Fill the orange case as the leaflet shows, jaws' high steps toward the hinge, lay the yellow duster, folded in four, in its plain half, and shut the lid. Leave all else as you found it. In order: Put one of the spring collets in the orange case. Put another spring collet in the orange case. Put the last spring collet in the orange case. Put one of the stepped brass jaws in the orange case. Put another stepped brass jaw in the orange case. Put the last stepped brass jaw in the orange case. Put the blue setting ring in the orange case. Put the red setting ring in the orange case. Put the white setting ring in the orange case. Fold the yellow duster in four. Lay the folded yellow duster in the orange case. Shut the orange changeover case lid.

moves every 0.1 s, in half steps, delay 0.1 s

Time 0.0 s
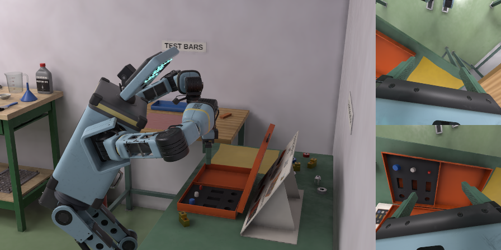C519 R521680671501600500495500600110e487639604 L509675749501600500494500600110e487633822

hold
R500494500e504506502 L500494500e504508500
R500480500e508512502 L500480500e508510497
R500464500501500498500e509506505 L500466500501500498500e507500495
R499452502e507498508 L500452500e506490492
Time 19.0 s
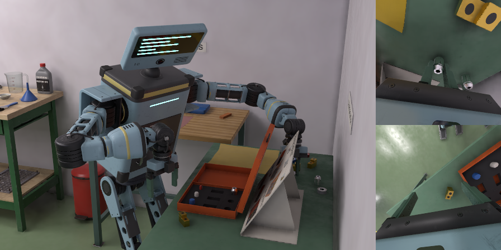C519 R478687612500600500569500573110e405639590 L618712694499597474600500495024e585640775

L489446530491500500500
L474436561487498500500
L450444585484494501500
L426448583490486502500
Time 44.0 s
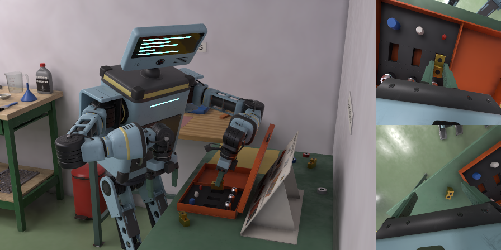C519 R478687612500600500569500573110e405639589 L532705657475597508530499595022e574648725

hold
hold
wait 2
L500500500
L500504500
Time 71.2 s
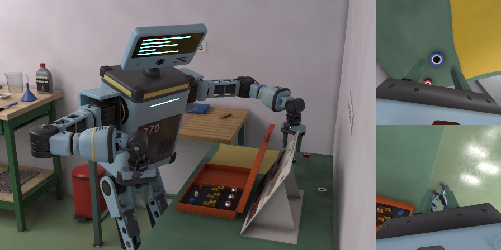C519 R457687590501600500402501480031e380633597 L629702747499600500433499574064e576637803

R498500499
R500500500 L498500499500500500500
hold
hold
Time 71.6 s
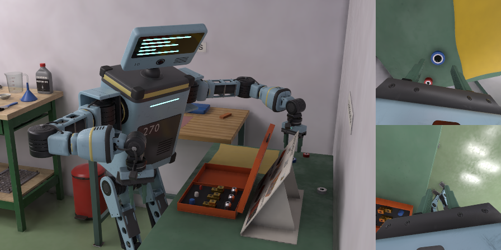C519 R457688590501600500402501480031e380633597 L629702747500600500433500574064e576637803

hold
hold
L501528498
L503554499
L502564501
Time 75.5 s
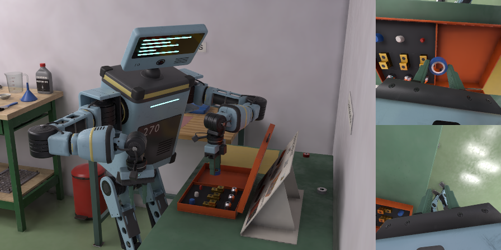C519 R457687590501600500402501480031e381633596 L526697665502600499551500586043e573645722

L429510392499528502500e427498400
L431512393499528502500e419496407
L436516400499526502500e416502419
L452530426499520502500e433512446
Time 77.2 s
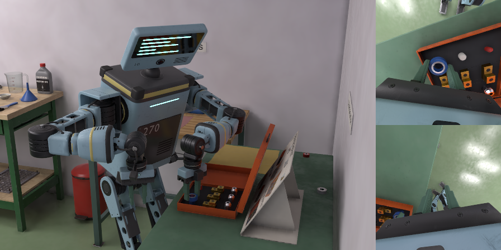C519 R457687590501600500402500480031e381632596 L505707633500600499574501567043e550648697

L500510500
L500508500
L500508500
L500510500
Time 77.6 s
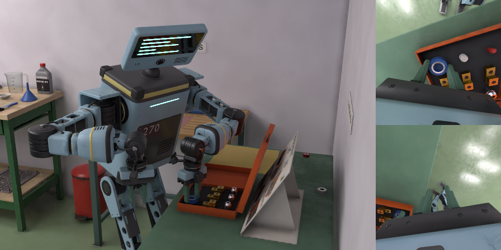C519 R457687590501600500402500480031e381632596 L505709633500600499574501567043e549649697

L500510500
L500510500
L500510500
hold
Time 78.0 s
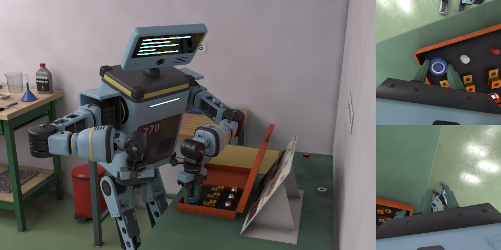C519 R457687590501600500402500480031e381632596 L505711633500600499574500567043e549650697

L500506500
hold
hold
L500500500
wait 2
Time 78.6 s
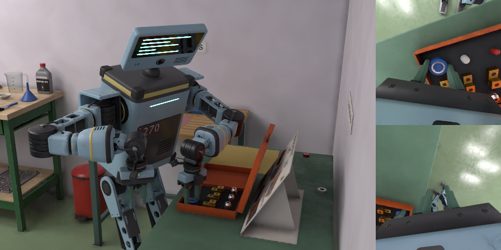C519 R457688590500600500402500480031e381633596 L505711633500600499574500567043e549651697

hold
L500500500500500500510
hold
hold
hold
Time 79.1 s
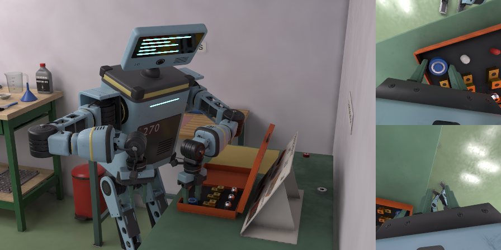C519 R457687590501600500402500480031e381633596 L505711633500600499574501567053e549651697

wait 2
L500472500
L503446504
L519454528500492500500
L539480556500484500500
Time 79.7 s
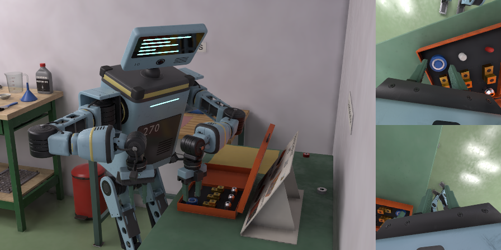C519 R457687590501600500402501480031e381632596 L505704634500600499574501567053e552647699

L557488583498476499500e575496568
L568488600499472497500e582494585
L573488607501470498500e579494596
L575490608501468498500e572496604
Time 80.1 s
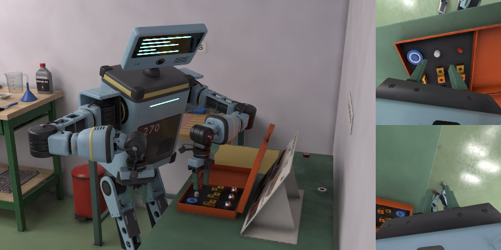C519 R457687590501600500402501480031e381632596 L518701653501600498560501580053e569646717

L575490608501468498500e564496611
L574492610501468498500e555496616
L572492609501470498500e546492622
L573494607501470498500e536488628
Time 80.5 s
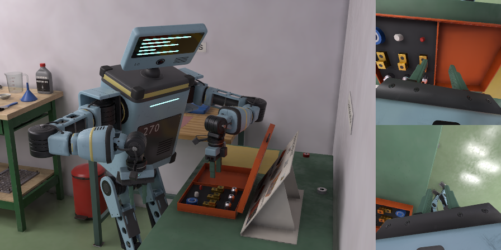C519 R457688590501600500402500480031e381633596 L534699676503600498540501592053e582645742

L576494606502468496500
L578494607502468496500
L580494604501468498500
L581496602501468498500
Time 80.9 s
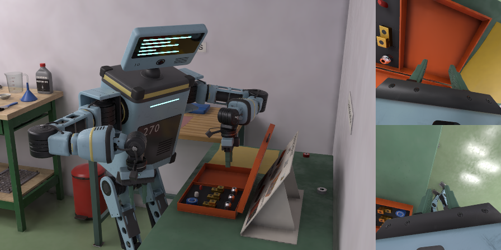C519 R457687590501600500402501480031e381633596 L551697699505600498517501599053e585642773

L584496599501468498500
L588496596501466498500e463472625
L593500590500464500500
L599502584500464500500
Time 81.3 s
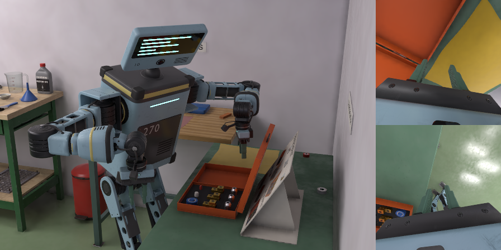C519 R457687590501600500402501480031e381632596 L570696721506600500492501600053e577637801

L603504575502464501500
L609504569501464503500
L612508562499464502500
L614508558499462502500
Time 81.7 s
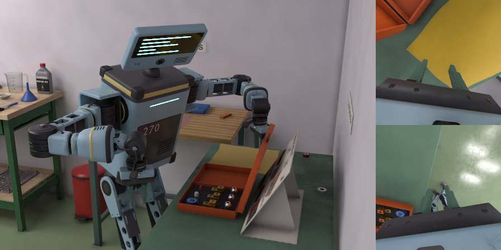C519 R457688590501600500402500480031e381632596 L593697737504600501465500594053e571635812

L618508556499462502500
L619510552499462502500
L619512549499464502500
L618512547498464499500e522504466
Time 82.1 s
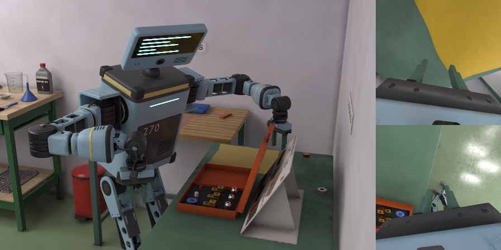C519 R457687590501600500402500480031e381632596 L619700750501600501440500580053e572636810

L612512544498464499500e526504457
L608510539498466499500
L591512533500472500500
L577508526500478500500
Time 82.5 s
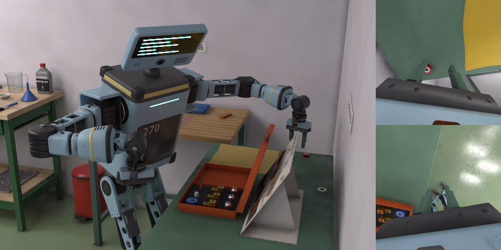C519 R457688590500600500402500480031e381633596 L643702759500600500421500561053e578638799

L549506514498486499500
hold
L502500496501500498500
L499500497
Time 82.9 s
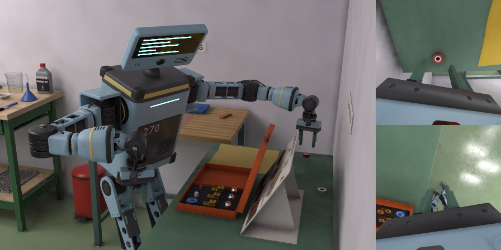C519 R457687590501600500402500480031e381633596 L651703762500600499416500554053e580639794

hold
hold
L501526498
L501552498
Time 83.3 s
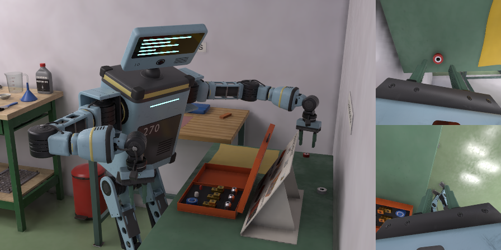C519 R457687590501600500402500480031e381633596 L651703762500600499416500554053e580640793

L501562498502500501500
L500552500
L500532500
hold
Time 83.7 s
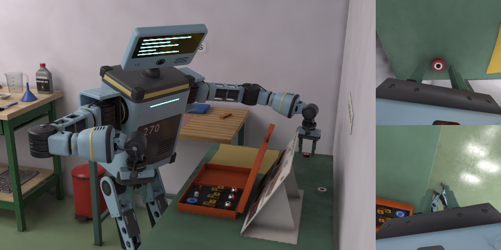C519 R457688590500600500402500480031e381633596 L651716762499600500416499555053e581644790

L500500500
hold
L500500500501500498470
hold
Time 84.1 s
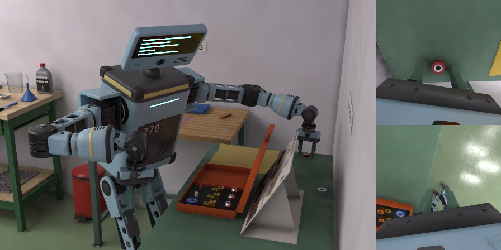C519 R457687590501600500402500480031e381633596 L651716762500600501416500555051e581644790

L500500500500500500500
hold
hold
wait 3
L487474495500504500500
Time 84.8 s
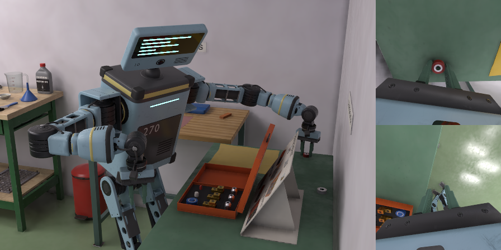C519 R457687590501600500402500480031e381633596 L651716762500600501416500554031e581644790

L470448489500508500500
L444444478500516500500
L423456470499522502500
L407462462499528502500e475474554
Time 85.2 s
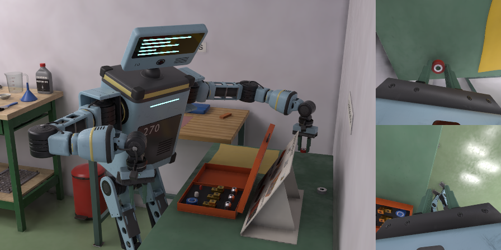C519 R457687590501600500402500480031e381633596 L642707758501600501421500562031e577639801

L396464458499532502500
L387466453499534502500
L383474452501534503500
L383480452501534503500
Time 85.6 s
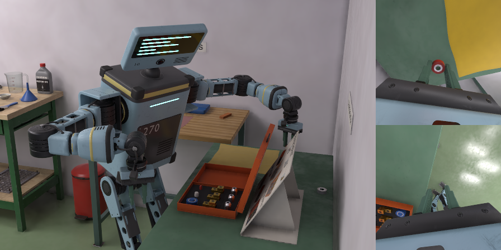C519 R457688590500600500402500480031e381633596 L620699749501600500438501578031e571635811

L382484449501534503500
L384486445499534502500
L385490444500534500500
L387494440500536500500
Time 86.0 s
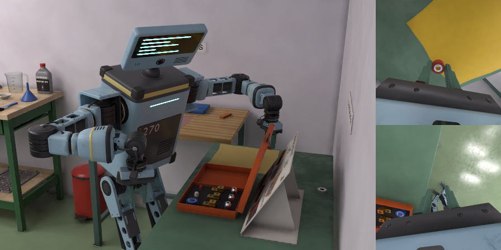C519 R457687590500600500402500480031e381632596 L594696738501600500460500592031e571635811

L390496435502536501500e529504456
L395496428502534501500
L400496422500534500500
L403502417500536500500
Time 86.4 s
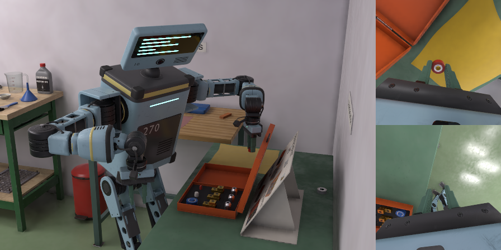C519 R457687590500600500402500480031e381632596 L571694723502600501485500599031e579638798

L408502412500534500500
L410504409499532502500e531516368
L413506406499532502500e519514362
L416506405499532502500e505516359
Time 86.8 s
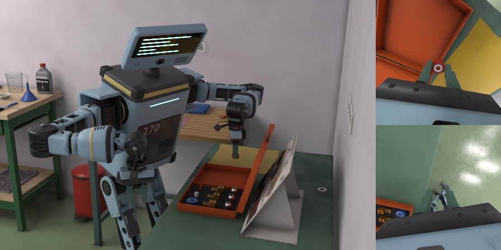C519 R457688590500600500402500480031e381633596 L551695704502600500510500599031e585642769

L416506405499532502500e490516360
L418510406499532502500e480516364
L416512405499532502500e467514366
L418514406499530502500e456512374
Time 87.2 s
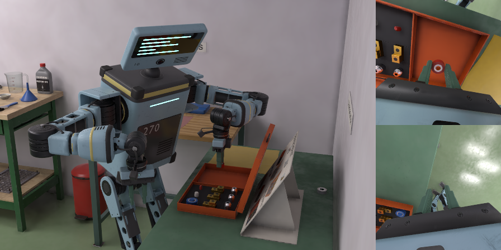C519 R457688590500600500402500480031e381633596 L532697683501600500534500594031e581645739

L419514407499530502500
L434522423499526502500
L456536450500516500500
L480534474498508499500
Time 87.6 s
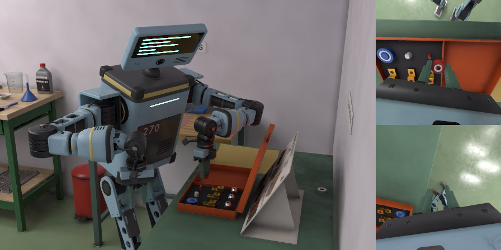C519 R457688590500600500402500480031e381632596 L516702665500600501553499585031e570649719

L496516491
hold
hold
hold
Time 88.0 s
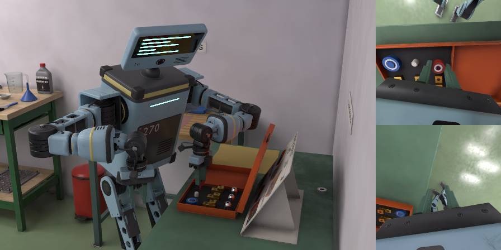C519 R457687590501600500402500480031e381632596 L515705664501600500554500584031e570650718

L500500500
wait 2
L500502500
L498506499
L498510499
L500510500
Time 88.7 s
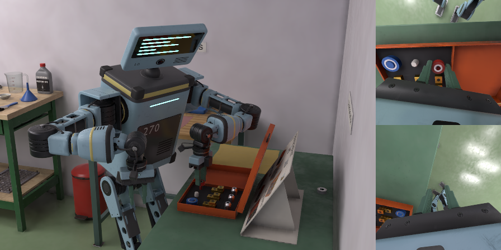C519 R457687590501600500402500480031e381632596 L514706663501600500554500584031e569651718

L500510500
L500510500
L500510500
L500508500
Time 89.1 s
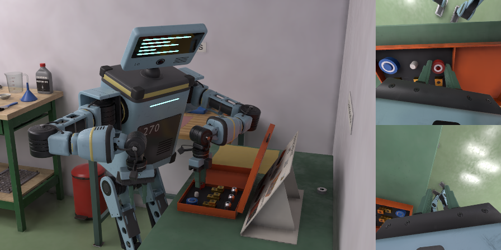C519 R457687590501600500402500480031e381632596 L514708663501600500554500584031e569652718

L500510500
L500510500
L500510500
L500510500
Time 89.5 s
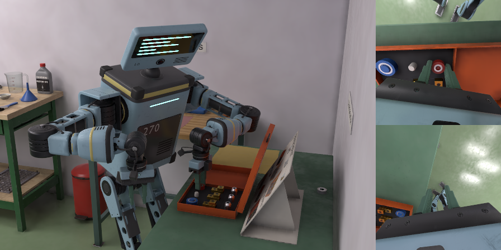C519 R457687590501600500402500480031e381632596 L514710663501600500554500584031e569653718

L500508500
hold
hold
L500500500
hold
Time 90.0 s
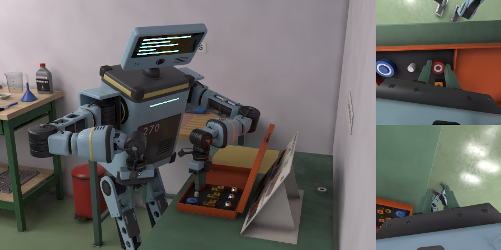C519 R457688590500600500402500480031e381632596 L514711663501600500554500584031e569653719

hold
hold
L500500500500500500510
hold
hold
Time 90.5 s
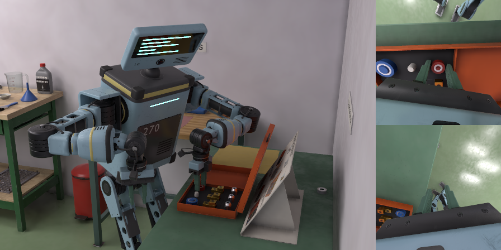C519 R457687590501600500402500480031e381632596 L514711663501600500554500584041e569653718

hold
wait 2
L500476500
L500454500
L500444500
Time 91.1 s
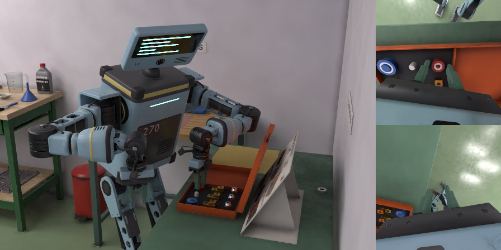C519 R457687590501600500402500480031e381632596 L514706663501600500554500584041e569651718

L500448500
L500468500
L500490500
hold
